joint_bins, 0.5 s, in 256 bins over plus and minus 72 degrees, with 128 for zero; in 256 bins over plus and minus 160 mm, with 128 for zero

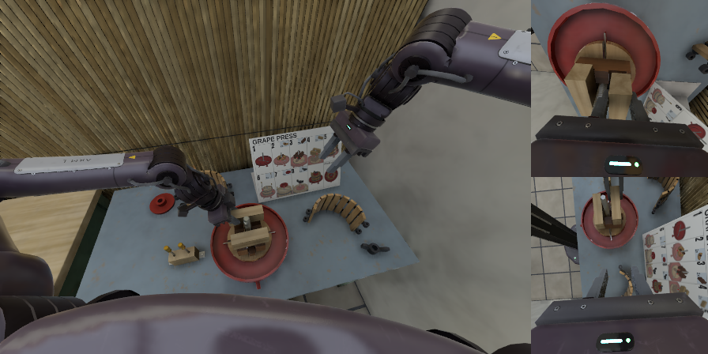R joints 122 43 -111 100 -72 40 -137, 476 -125 385, -12 36 -93, 95 33 1, 41. L joints 94 62 -112 127 -52 -6 -101, 387 136 187, 12 -35 -93, 95 31 0, 33. Torso joints 807. Base. Camera 132 8 732, 62 6 -78, 10 -99 0

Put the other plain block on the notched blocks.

128 128 128 128 128 128 128 96 126 126 124 127 133 124 127 54 128 128 128 128
